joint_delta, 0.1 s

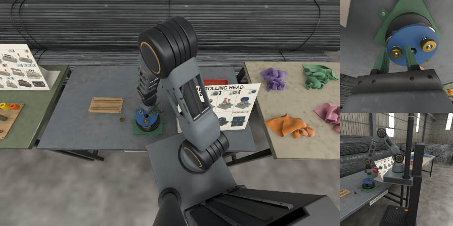R joints -20 30 129 0 21 166, 380 115 120, -1 0 -100, -54 84 0, 40. Torso joints 572. Base. Head -20 63. Camera 1 145 800, 43 -16 -89, -34 -94 0

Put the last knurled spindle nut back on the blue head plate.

R484456490497555419500 B500500500 E500499
